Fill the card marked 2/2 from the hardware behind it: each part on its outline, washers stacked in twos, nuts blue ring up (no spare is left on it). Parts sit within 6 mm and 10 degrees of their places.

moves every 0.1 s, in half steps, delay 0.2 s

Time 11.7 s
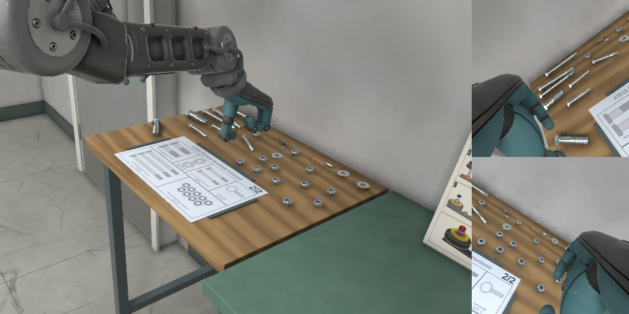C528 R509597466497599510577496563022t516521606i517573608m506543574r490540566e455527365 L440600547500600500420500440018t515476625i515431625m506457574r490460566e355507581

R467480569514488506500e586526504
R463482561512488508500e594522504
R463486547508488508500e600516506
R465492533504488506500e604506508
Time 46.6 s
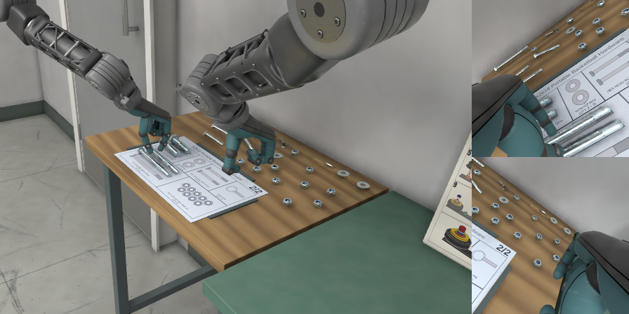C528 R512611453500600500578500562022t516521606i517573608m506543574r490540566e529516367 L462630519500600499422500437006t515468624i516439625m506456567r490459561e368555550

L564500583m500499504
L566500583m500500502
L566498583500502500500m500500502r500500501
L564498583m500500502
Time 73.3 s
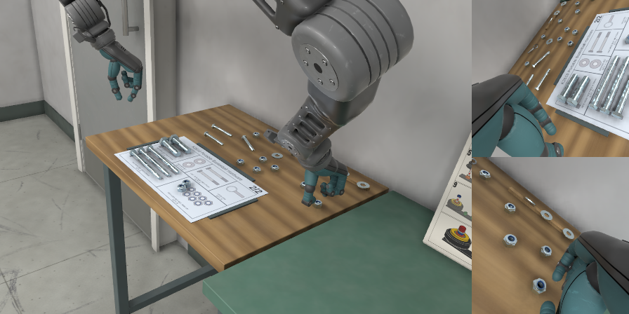C528 R553638471500600501576500564017t517525607i517569607m506544574r490540566e532534384 L434611544490600499401490493004t515467624i516439626m506456574r490460566e358504588

R502524504
R502512500
R500504500
hold
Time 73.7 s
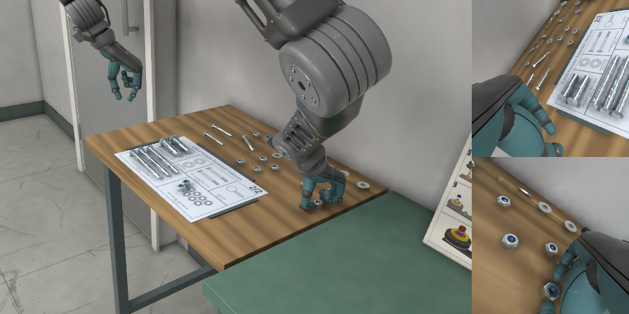C528 R554644473500600501582500557016t517525607i517569607m506544574r490540566e531539387 L434611544490600499401490493004t515467624i516439626m506456574r490460566e358504588

hold
Rt501505500i500496501
hold
Ri501495501
Ri500495500
Rt500501500i501495500
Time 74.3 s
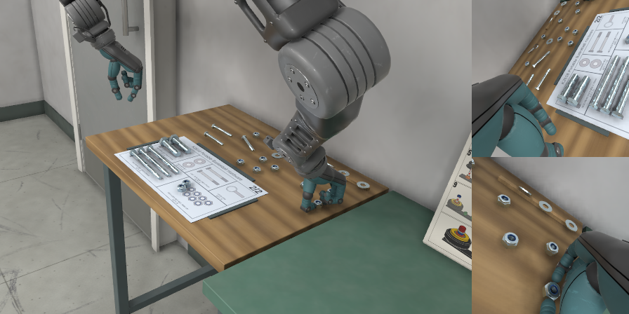C528 R554644474500600501582500557011t517529607i517566608m506544574r490540566e531539387 L434611544490600499401490493004t515467624i516439626m506456574r490460566e358504588

Rt500502500i501495500
Rt500499500i500499500
Rt500501499i500498499m500500499r500500499
Rt500504498i500496498m500500497r500500497
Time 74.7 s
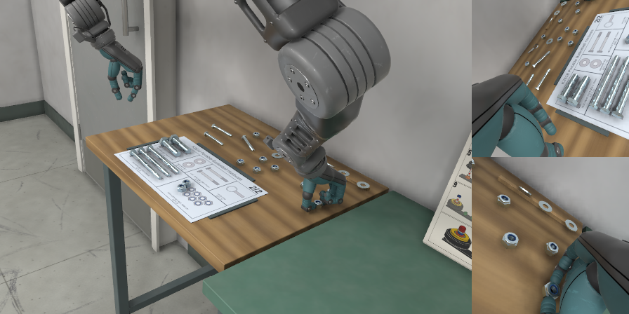C528 R554644473500600501582500557008t518530607i518561608m506544574r490540566e531539387 L434611544490600499401490493004t515467624i516439626m506456574r490460566e358504588

Rt501506497
R500494500i501495498m500500497r500500497
R500480500t500506498i501493498m500500497r500500497
R486466504500496500500i501493497m500500497e512480490
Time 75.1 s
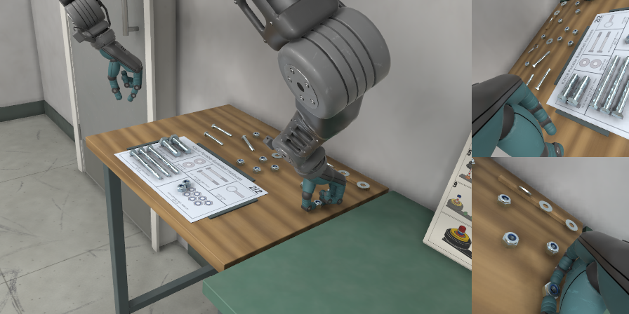C528 R554644473500600501582500558006t518531606i518561608m506544571r490540563e531538387 L434611544490600499401490493004t515467624i516439626m506456574r490460566e358504588

R458462507500490500500m500500497r500500497
R428470511500482500500
R404486514500478500500m500500497r500501497
R394496518500476500500
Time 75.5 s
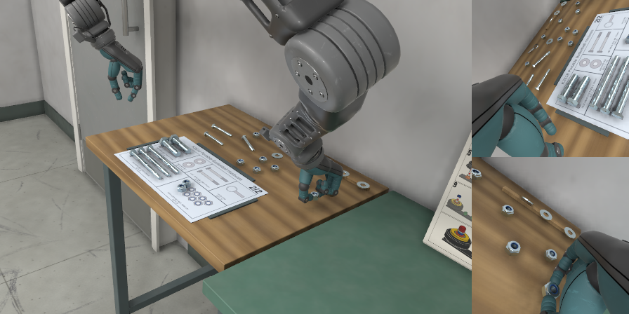C528 R548637474500600501579500562006t518531607i518561608m506544567r490540559e532535384 L434611544490600499401490493004t515467624i516439626m506456574r490460566e358504588

R390500518500476500500m500500497r500501498
R392500518500476500500e486520508
R392502516500474502500
R394500518500474502500m500501499r500502499
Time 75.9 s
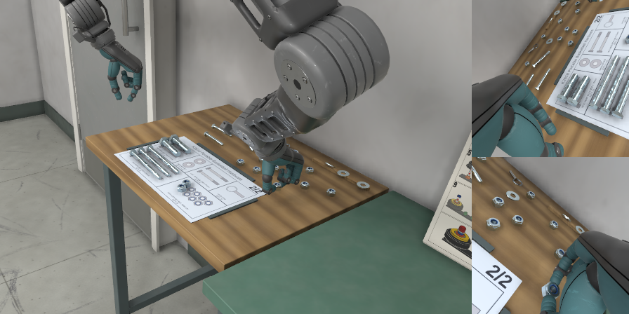C528 R525636478500600501566499575006t518531607i518561608m506544564r490542557e528539385 L434611544490600499401490493004t515467624i516439626m506456574r490460566e358504588

R392500516500476500500
R392500516500476500500
R396500516500476500500e478528520
R412504514500478500500e482526522
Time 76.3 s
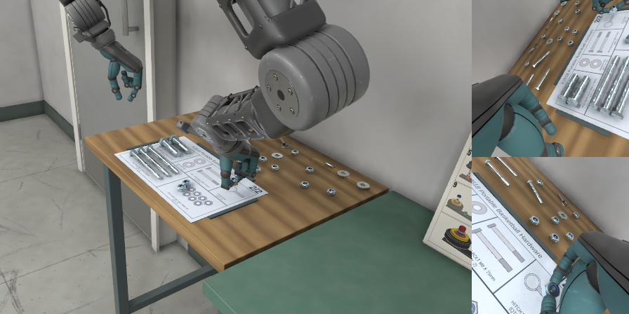C528 R499636482500600500549500587007t518531607i518561608m506545563r490543555e523545387 L434611544490600499401490493004t515467624i516439626m506456574r490460566e358504588

R438510509500484502500
R464512505500490502500
R486506502
hold
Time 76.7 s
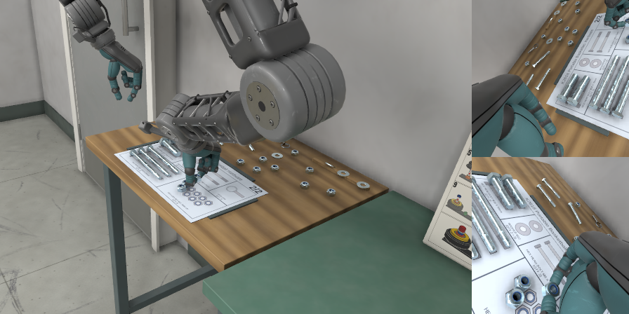C528 R485638484499600500539500592007t518531607i518561608m506545563r490544555e519550391 L434611544490600499401490493004t515467624i516439626m506456574r490460566e358504588

R500500500
hold
R500506500
R502518500
R502524500
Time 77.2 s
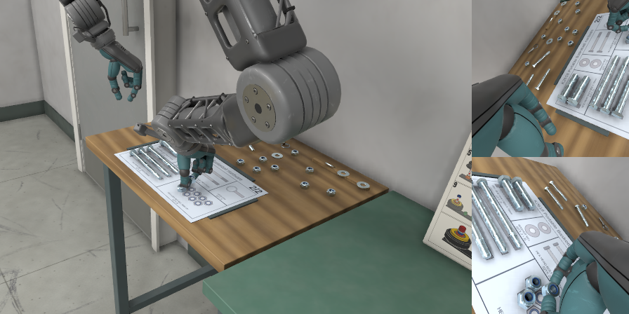C528 R484638484499600500537500593007t518531607i518561608m506545563r490544555e519550391 L434611544490600499401490493004t515467624i516439626m506456574r490460566e358504588

R502524500
R500516500
R500508500
hold
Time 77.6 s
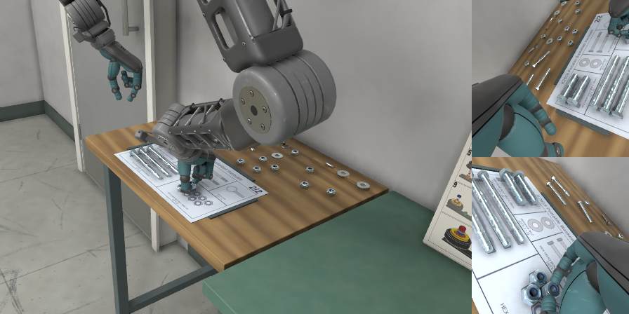C528 R484643484499600500538500593007t518531607i518561608m506545563r490544555e518552392 L434611544490600499401490493004t515467624i516439626m506456574r490460566e358504588

hold
R500498500t500504498i501495497
Rt500501499i500498499
R500498500t500499500i500501500
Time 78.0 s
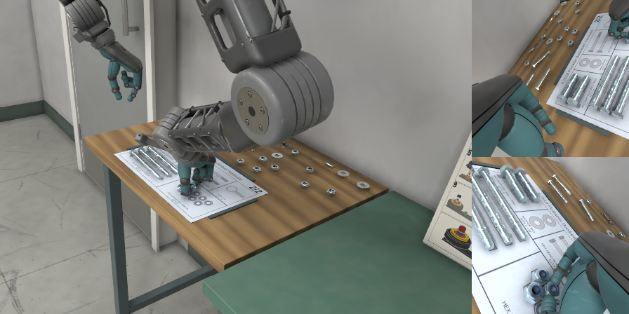C528 R484643484499600500538500593007t518531607i518561608m506545563r490544555e518552392 L434611544490600499401490493004t515467624i516439626m506456574r490460566e358504588

R502494500t500496500i500503500
R502480500t500494500i500505500
R508468500500504498500t499493501i499507499m500499505r500498504
R534468501500516498500t499497500i499505500m500499506r500497506e514486492
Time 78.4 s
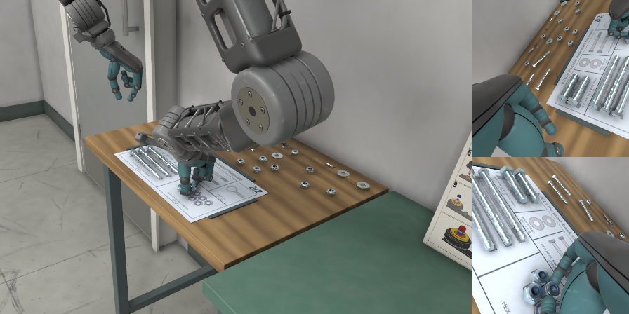C528 R484641484499600500538500593012t518527607i518564608m506545563r490544555e518551392 L434611544490600499401490493004t515467624i516439626m506456574r490460566e358504588

R562476505500528500500m500500506r500498507e516486494
R582486508500534500500m500500506r500499506e514490496
R584496508500536500500m500500505e510494500
R586500508500536500500m500500504r500500502
